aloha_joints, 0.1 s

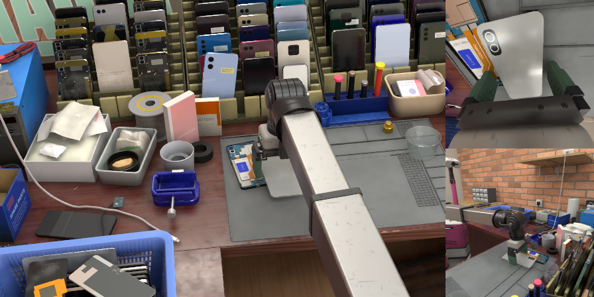R joints -51 92 249 217 5 -91 -1, 558 797 25, -5 6 -100, 79 -61 -8, 94. Camera -433 4 1052, 57 55 -61, 66 -75 -7
[-0.896, 1.610, 0.249, 0.217, 0.079, -1.594, -0.016, 1.00]

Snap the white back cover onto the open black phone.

[-0.896, 1.605, 0.248, 0.217, 0.078, -1.591, -0.016, 1.00]
